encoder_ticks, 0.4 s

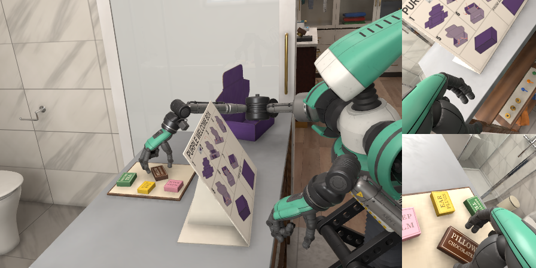R joints 85 52 -59 81 67 -67 14, 681 -294 42, 0 1 -100, 98 19 0, 63, tips 15 7 125, 24 85 125, 6 86 125, -10 40 66, -21 40 59. L joints 16 63 25 135 92 -92 -6, 394 267 101, -1 1 -100, -70 71 2, 40, tips 15 -19 125, 24 -74 125, 7 -74 125, -10 -40 66, -21 -39 59. Torso joints 152. Base. Camera 653 927 645, -10 -92 -38, -99 14 -8
3019,2634,1378,2965,2810,1283,2210,63,15,7,125,24,85,125,6,86,125,-10,40,66,-21,40,59,2232,2762,2337,3581,3092,1001,1983,40,15,-19,125,24,-74,125,7,-74,125,-10,-40,66,-21,-39,59,152,0,0,2048

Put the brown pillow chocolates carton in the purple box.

3019,2644,1348,2977,2809,1308,2233,50,15,13,125,24,77,125,6,78,125,-10,40,66,-21,40,59,2236,2764,2338,3581,3095,999,1985,40,15,-19,125,24,-74,125,7,-74,125,-10,-40,66,-21,-39,59,150,0,0,2048
